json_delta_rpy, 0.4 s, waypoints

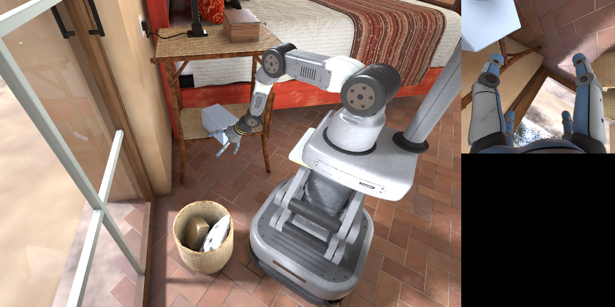R -22 -495 438, 14 -59 -80, 94 32 -7, 126, tips 0 -73 123, 73 0 123, 0 73 123, -73 0 123. Camera 660 28 1171, -60 -42 -68, -57 82 0

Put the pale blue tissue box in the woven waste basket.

{"arm": {"position": {"x": -76.2, "y": -9.0, "z": 3.3}, "rotation": {"roll": -5.1, "pitch": -2.6, "yaw": -21.5}, "thumb": {"thumb_x": 0.0, "thumb_y": 0.1, "thumb_z": 0.0}, "index": {"index_x": 0.2, "index_y": 0.0, "index_z": 0.0}, "middle": {"middle_x": 0.0, "middle_y": -0.1, "middle_z": 0.1}, "ring": {"ring_x": 0.1, "ring_y": 0.0, "ring_z": 0.1}}}
